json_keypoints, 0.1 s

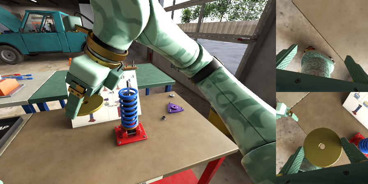R 476 -65 365, 38 36 -85, 70 -71 1, 84. L 501 240 138, 0 -1 -100, 35 -94 1, 110. Base. Head -33 30. Camera 217 -47 516, 73 -47 -49, -54 -84 0
{"right": {"points": [430.3, -108.0, 467.2, 439.1, -27.5, 364.4, 512.6, -101.6, 365.6]}, "left": {"points": [500.5, 240.5, 258.0, 523.7, 179.0, 138.4, 478.2, 300.8, 137.6]}, "base": [0.0, 0.0, 0.000], "head": [-0.567, 0.518]}

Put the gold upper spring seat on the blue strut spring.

{"right": {"points": [430.8, -109.5, 467.3, 442.9, -32.1, 364.8, 509.5, -99.3, 365.6]}, "left": {"points": [501.0, 239.1, 258.1, 524.1, 177.9, 138.4, 478.7, 299.7, 137.8]}, "base": [16.5, -47.5, -0.001]}
